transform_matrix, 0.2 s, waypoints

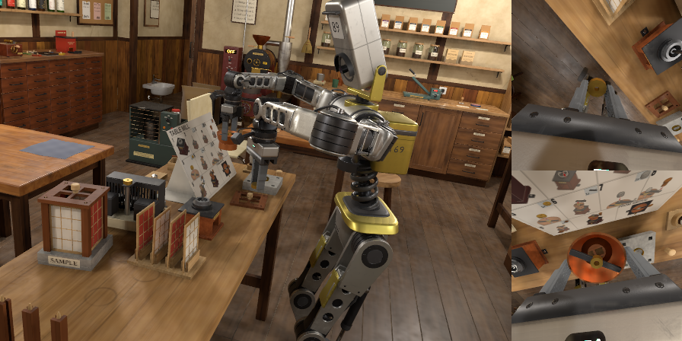R 443 -288 245, 0 -1 -100, -29 -96 0, 95. L 344 199 243, 0 0 -100, 34 -94 0, 32. Base. Camera 422 1307 663, -6 -94 -33, -99 2 11
right matrix: 0.956 -0.294 0.002 0.443 -0.294 -0.956 -0.006 -0.288 0.003 0.005 -1.000 0.245; gripper: 0.095
left matrix: 0.941 0.339 0.003 0.344 0.339 -0.941 0.004 0.199 0.005 -0.003 -1.000 0.243; gripper: 0.032
base: 0.000 0.000 0.000

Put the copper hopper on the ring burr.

right matrix: 0.986 -0.166 0.003 0.458 -0.166 -0.986 -0.005 -0.222 0.003 0.005 -1.000 0.246; gripper: 0.089
left matrix: 0.941 0.339 0.003 0.344 0.339 -0.941 0.003 0.199 0.004 -0.002 -1.000 0.243; gripper: 0.022
